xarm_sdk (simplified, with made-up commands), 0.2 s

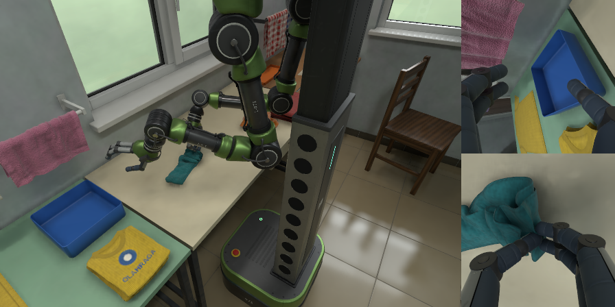R 409 72 198, 0 4 -100, 9 -100 -4, 0, tips 0 -4 141, 12 6 144, -12 7 145. L 415 435 376, 78 45 -44, -29 -37 -88, 70, tips 0 44 146, 12 -44 147, -12 -43 147. Base. Camera -327 809 979, 46 -63 -62, -82 -57 -3
right.set_servo_cartesian([409.5, 71.6, 198.3, -177.9, 0.0, 5.0])
right.set_gripper_position(0)
right.move_thumb(0.0, -4.4, 141.4)
right.move_index(11.5, 6.0, 144.3)
right.move_middle(-11.5, 7.5, 144.9)
left.set_servo_cartesian([414.8, 434.9, 376.3, -116.4, -9.0, -55.8])
left.set_gripper_position(475)
left.move_thumb(0.0, 44.1, 145.7)
left.move_index(11.5, -43.5, 146.8)
left.move_middle(-11.5, -43.3, 146.6)
base.move(0.0, 0.0, 0.0)

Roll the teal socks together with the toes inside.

right.set_servo_cartesian([409.6, 79.0, 203.0, -182.4, 0.1, 5.1])
right.move_thumb(0.0, 12.5, 132.0)
right.move_index(11.5, -8.0, 137.1)
right.move_middle(-11.5, -8.6, 136.6)
left.set_servo_cartesian([415.0, 435.0, 376.2, -116.5, -9.0, -55.8])
left.set_gripper_position(472)
left.move_thumb(0.0, 43.9, 145.3)
left.move_index(11.5, -43.8, 146.7)
left.move_middle(-11.5, -43.7, 146.6)
base.move(0.0, -0.2, 0.0)
